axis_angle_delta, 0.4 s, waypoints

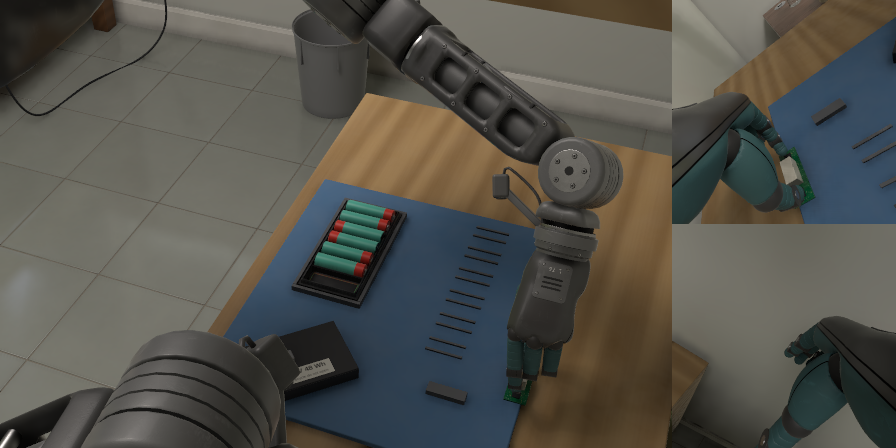R 535 -382 309, 0 0 -100, 100 0 0, 96, tips 15 -12 123, 21 106 124, 4 106 125, -13 107 122. L 521 109 33, 0 -1 -100, -1 100 -1, 23, tips 15 -21 125, 15 -73 125, 6 -43 74, -10 -40 66. Camera 578 -591 830, -28 70 -66, 93 36 -1

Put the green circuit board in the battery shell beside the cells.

right position: 0.0 0.0 0.0
left position: 0.0 0.0 -0.5; rotation: 0.46 -0.65 0.60 0.1; gripper: 1.2; thumb: 0.0 -0.7 0.0; index: 0.0 0.6 0.0; middle: 0.0 0.0 0.0; ring: 0.0 0.0 -0.1
